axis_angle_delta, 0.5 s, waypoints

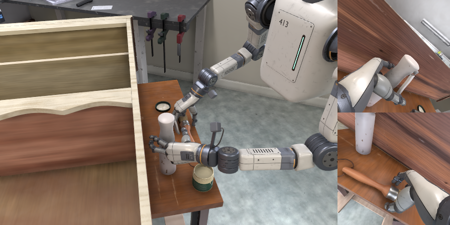R 313 -218 26, 3 17 -99, 99 -16 1, 62, tips 15 9 124, 24 85 125, 6 85 125, -10 40 66, -21 39 60. L 457 -54 167, -1 -97 -25, -100 1 2, 96, tips 15 11 123, 23 -100 126, 6 -104 125, -10 -40 67, -21 -39 60. Camera 686 524 772, -29 -72 -63, -92 39 -2

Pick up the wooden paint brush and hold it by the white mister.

right position: 0.0 0.0 0.0; gripper: 5.0; thumb: 0.0 0.6 0.0; index: 0.0 -0.6 0.0; middle: 0.0 -0.6 0.0; ring: 0.0 0.0 0.0; little: 0.0 0.0 0.0
left position: 0.0 0.0 0.0; thumb: 0.0 -0.1 0.0; index: 0.0 -0.4 -0.2; middle: 0.0 0.0 0.0; ring: 0.0 0.0 -0.1; little: 0.0 0.0 0.0
